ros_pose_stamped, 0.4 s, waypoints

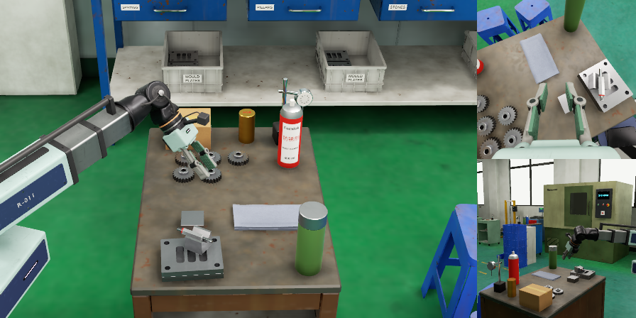R 430 543 172, 63 -6 -78, -9 -100 0, 33. Base. Camera 912 -866 1263, -22 78 -58, 96 28 1
pose: {position: {x: 0.4302, y: 0.5430, z: 0.1718}, orientation: {x: 0.941, y: -0.042, z: 0.334, w: 0.017}}
gripper: {position: 0.0330}
base: {forward: 0.0000, left: 0.0000, turn_left: 0.000}

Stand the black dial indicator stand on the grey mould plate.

pose: {position: {x: 0.4640, y: 0.7108, z: 0.2005}, orientation: {x: 0.941, y: 0.032, z: 0.337, w: -0.012}}
gripper: {position: 0.0367}
base: {forward: 0.0001, left: -0.0002, turn_left: 0.000}
